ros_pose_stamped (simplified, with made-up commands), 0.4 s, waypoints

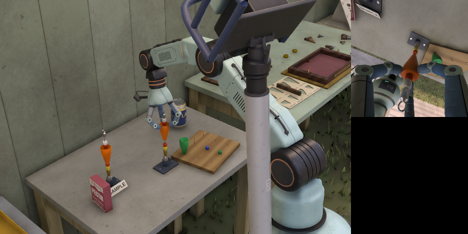R 545 -12 184, -29 7 -95, -4 -100 -6, 35, tips 0 -26 134, 23 13 134, -22 12 133. Base. Camera -591 917 1119, 65 -56 -52, -66 -75 -2
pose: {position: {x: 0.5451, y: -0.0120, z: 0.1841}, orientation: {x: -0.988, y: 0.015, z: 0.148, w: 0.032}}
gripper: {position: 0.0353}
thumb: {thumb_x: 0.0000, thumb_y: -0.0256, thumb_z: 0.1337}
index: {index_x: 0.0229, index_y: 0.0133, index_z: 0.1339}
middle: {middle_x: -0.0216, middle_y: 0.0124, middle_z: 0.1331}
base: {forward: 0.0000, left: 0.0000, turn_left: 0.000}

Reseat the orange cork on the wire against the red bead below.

pose: {position: {x: 0.5448, y: -0.0119, z: 0.2209}, orientation: {x: -0.988, y: 0.015, z: 0.149, w: 0.033}}
gripper: {position: 0.0124}
thumb: {thumb_x: 0.0000, thumb_y: -0.0210, thumb_z: 0.1304}
index: {index_x: 0.0054, index_y: 0.0030, index_z: 0.1216}
middle: {middle_x: -0.0054, middle_y: 0.0026, middle_z: 0.1218}
base: {forward: 0.0001, left: 0.0000, turn_left: 0.000}
